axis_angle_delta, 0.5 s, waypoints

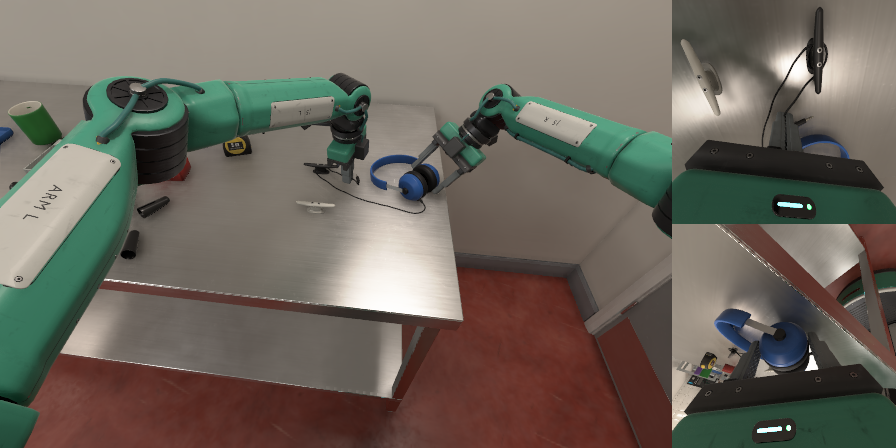R 748 -209 889, -7 58 -81, -74 -57 -34, 69. L 750 -20 884, 7 -3 -100, 91 -41 7, 1. Camera 136 -1 1400, 67 1 -75, 1 -100 0

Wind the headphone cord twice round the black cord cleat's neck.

right position: 0.0 0.0 0.0; rotation: -0.96 -0.04 -0.29 0.2; gripper: 6.0
left position: -2.3 7.7 0.7; rotation: 0.06 0.05 -1.00 54.1; gripper: 0.0
